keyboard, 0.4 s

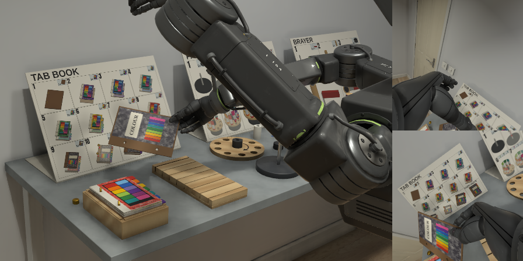R -38 456 1293, -84 42 -34, -17 40 90, 0, tips 15 36 103, 17 46 105, 2 41 105, -10 38 101, -23 41 91. L -81 153 1219, -15 53 83, 98 0 18, 81, tips 13 10 103, 18 -89 104, 3 -90 105, -11 -90 102, -24 -88 86. Base. Camera 643, 2 35 94, 100 -4 0

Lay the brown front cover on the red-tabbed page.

R> a8 f11 s51 k13 e10 j2 ring 0 0 1
